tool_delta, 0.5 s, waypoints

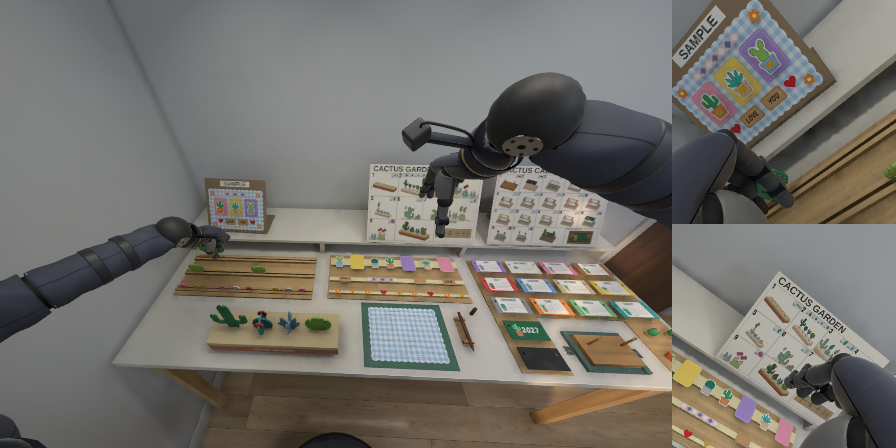R 184 261 339, 0 100 0, 8 0 100, 96, tips 15 -12 123, 21 106 124, 4 106 125, -13 107 122, -28 104 102. L -386 549 485, -11 99 2, 2 2 -100, 5, tips 15 -32 124, 15 -62 126, 6 -43 74, -10 -40 66, -21 -39 60. Base. Head 5 41. Camera 728, 0 66 75, 100 0 0

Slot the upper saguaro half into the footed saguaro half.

R500500500 L413385532499493500501t500500500i500500500m500500500r500500499l500500500 B500500500 E501501
